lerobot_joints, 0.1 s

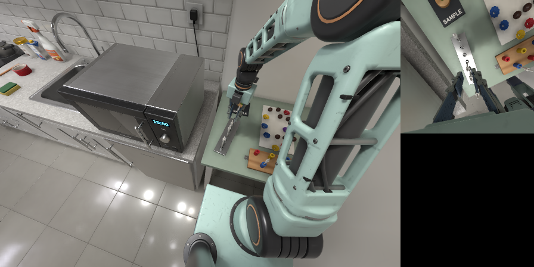R joints -16 23 1 113 -1 45 33, 451 127 187, 0 -1 -100, -26 -97 1, 26. Torso joints 450. Camera -14 155 722, 51 15 -85, 29 -96 0
{"j1.pos": -15.9, "j2.pos": 22.8, "j3.pos": 1.3, "j4.pos": 112.7, "j5.pos": -1.2, "j6.pos": 44.7, "j7.pos": 32.9, "grip.pos": 19, "t1.pos": 450.0}

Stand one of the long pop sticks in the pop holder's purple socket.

{"j1.pos": -15.7, "j2.pos": 23.1, "j3.pos": 1.3, "j4.pos": 113.0, "j5.pos": -1.2, "j6.pos": 44.1, "j7.pos": 32.6, "grip.pos": 19, "t1.pos": 450.0}
